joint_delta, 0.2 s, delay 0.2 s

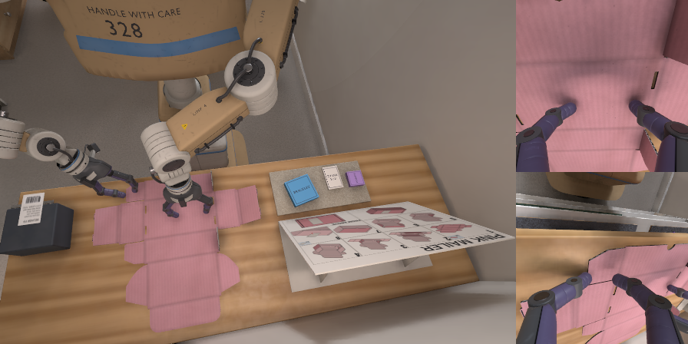R joints 77 49 -111 119 -36 -23 52, 337 -178 25, 22 41 -89, -10 91 39, 26, tips 0 -21 146, 0 21 147. L joints 78 -15 -103 55 -71 -16 71, 421 -6 18, 21 -1 -98, 0 100 -1, 68, tips 0 43 146, 0 -41 146. Torso joints 562. Base. Camera 618 104 754, -37 13 -92, 16 98 7

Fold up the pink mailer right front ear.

R498476506496492489520501t500500500i500500500 L485495486479514502487502t500499501i500498503 T499 B500500500
